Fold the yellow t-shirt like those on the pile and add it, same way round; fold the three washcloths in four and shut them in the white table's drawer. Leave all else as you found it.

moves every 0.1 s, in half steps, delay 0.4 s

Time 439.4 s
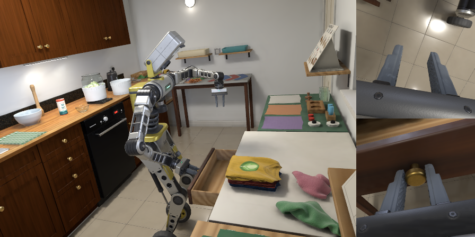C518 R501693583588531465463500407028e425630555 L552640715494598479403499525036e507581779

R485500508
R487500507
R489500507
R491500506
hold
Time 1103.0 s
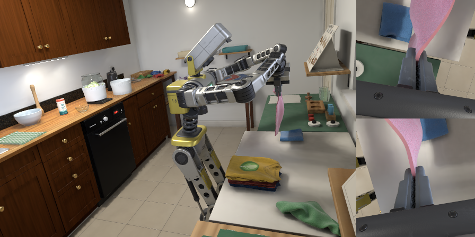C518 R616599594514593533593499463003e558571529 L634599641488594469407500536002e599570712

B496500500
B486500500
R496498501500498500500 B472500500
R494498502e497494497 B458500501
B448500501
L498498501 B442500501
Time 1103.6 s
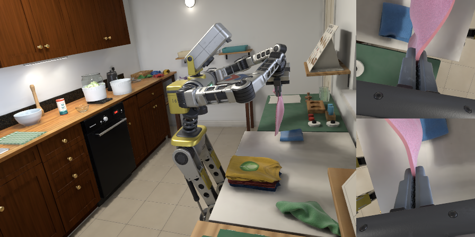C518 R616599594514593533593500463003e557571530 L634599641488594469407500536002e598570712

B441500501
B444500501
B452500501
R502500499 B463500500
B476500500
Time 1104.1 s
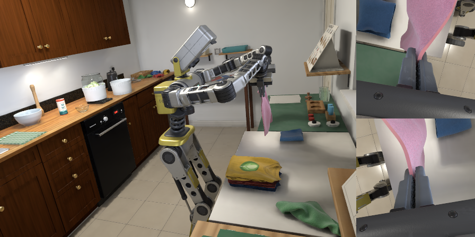C518 R594599602514593533593500463003e536570538 L612599650488594469407500536002e577570721

B490500500
hold
hold
hold
hold
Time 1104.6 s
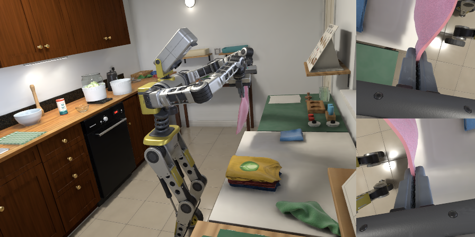C518 R571599611514593533593499464003e513570546 L590598658488594468407500536002e554570729

hold
hold
hold
hold
hold
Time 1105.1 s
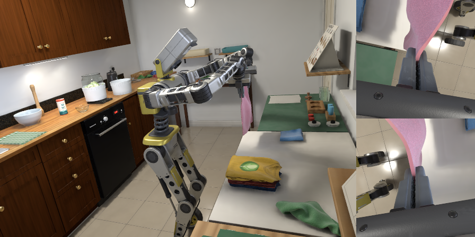C518 R572599611514593533593500464003e513570546 L590599658488594469407500536002e554570729

hold
hold
hold
hold
hold
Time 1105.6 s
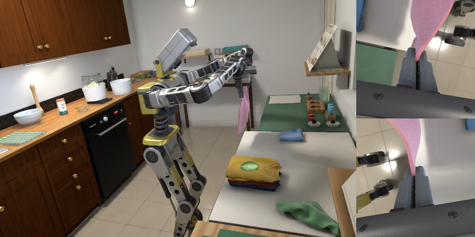C518 R571599611514593533593499464003e513570546 L590598658488594469407500536002e554570729

hold
hold
hold
hold
hold
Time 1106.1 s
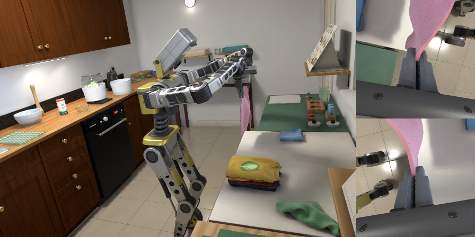C518 R571599611514593533593499464003e513570546 L590599658488594469407500536002e554570729

hold
hold
hold
hold
hold
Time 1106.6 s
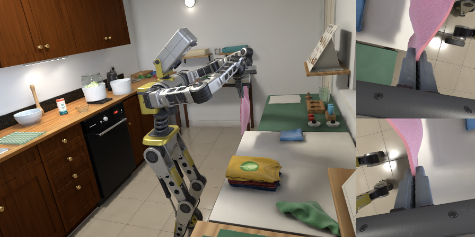C518 R571599611514593533593499464003e513570546 L590599658488594469407500536002e554570729

hold
hold
hold
hold
hold
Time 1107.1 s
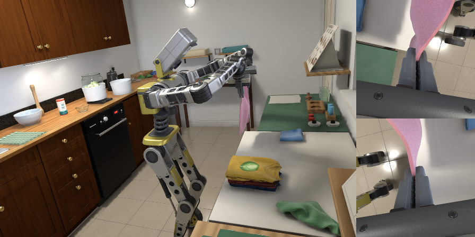C518 R571599611514593533593499464003e513570546 L590599658488594469407500536002e554570729

hold
hold
hold
hold
hold
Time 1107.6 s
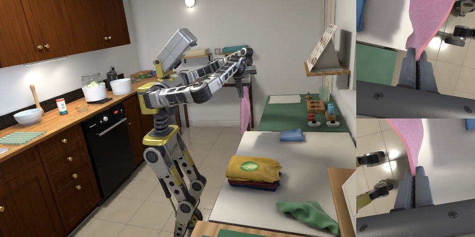C518 R571599611514593533593499464003e513570546 L590599658488594469407500536002e554570729

hold
hold
hold
hold
hold
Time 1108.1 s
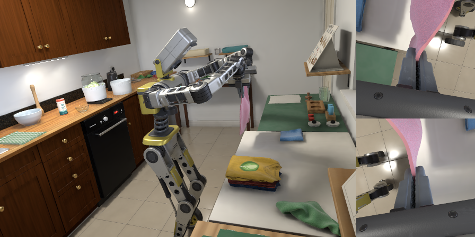C518 R571599611514593533593499464003e513570546 L590599658488594469407500536002e554570729

R497504499 L500504500
R497508499 L499510503
R497512499 L499512503
R497512499 L499512503
R497512497 L501512502
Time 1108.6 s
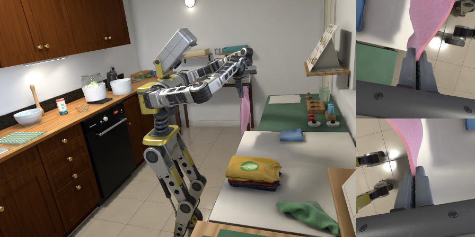C518 R571599611514593533593499464003e513570546 L590599658488594469407500536002e554570729

R497512497 L501512502500502500500
R497512497 L501514502
R497514497 L499516503
R499516498 L499518503
R499518498 L501518502
